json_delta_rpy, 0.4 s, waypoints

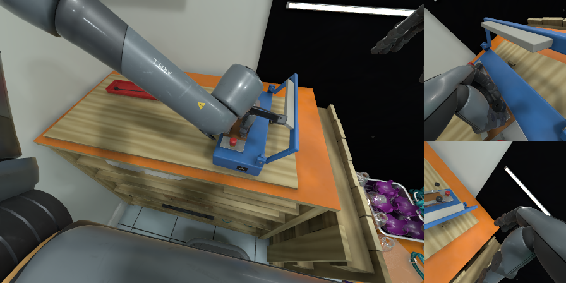R 522 -302 321, 0 -1 -100, 97 26 0, 96, tips 17 -13 122, 29 106 123, 6 107 125, -18 107 121. L 472 -20 111, -1 0 -100, -98 22 1, 27, tips 16 -25 123, 26 -69 124, 6 -68 125, -13 -40 66. Base. Camera 123 16 481, 59 12 -80, 19 -98 0

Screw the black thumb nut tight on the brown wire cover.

{"right": {"position": {"x": -0.1, "y": -1.5, "z": -0.4}, "rotation": {"roll": 0.1, "pitch": 0.0, "yaw": 0.0}, "thumb": {"thumb_x": -0.1, "thumb_y": 0.1, "thumb_z": 0.0}, "index": {"index_x": 0.0, "index_y": -0.1, "index_z": 0.0}, "middle": {"middle_x": 0.0, "middle_y": -0.1, "middle_z": 0.0}, "ring": {"ring_x": 0.0, "ring_y": -0.1, "ring_z": 0.0}}, "left": {"position": {"x": 0.9, "y": -1.5, "z": -0.3}, "rotation": {"roll": 0.3, "pitch": -0.1, "yaw": 50.5}, "grip": 0.27, "thumb": {"thumb_x": 0.1, "thumb_y": 0.4, "thumb_z": 0.0}, "index": {"index_x": -0.1, "index_y": -0.1, "index_z": 0.0}, "middle": {"middle_x": 0.0, "middle_y": -0.1, "middle_z": 0.0}, "ring": {"ring_x": -0.1, "ring_y": 0.0, "ring_z": -0.3}}}
